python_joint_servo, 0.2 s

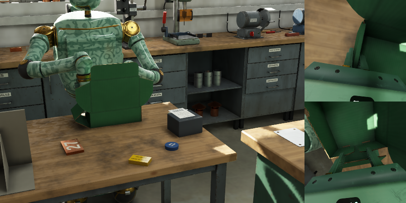R joints 77 26 -68 93 113 -126 17, 524 -114 86, 1 2 -100, 100 -3 1, 64. L joints 46 19 -43 106 62 -121 -95, 550 125 35, 44 0 -90, -3 -100 -1, 14. Torso joints 257. Base. Camera 2154 -379 644, -89 32 -32, 35 94 -2
right.servo_j([1.346, 0.448, -1.179, 1.626, 1.972, -2.192, 0.295])
right.gripper.move(0.064)
left.servo_j([0.798, 0.339, -0.753, 1.845, 1.078, -2.113, -1.651])
left.gripper.move(0.014)
torso.move(0.257)
base.move(0.000, 0.000, 0.000)

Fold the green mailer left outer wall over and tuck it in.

right.servo_j([1.326, 0.445, -1.181, 1.618, 1.955, -2.182, 0.284])
right.gripper.move(0.063)
left.servo_j([0.803, 0.332, -0.756, 1.839, 1.076, -2.130, -1.638])
left.gripper.move(0.024)
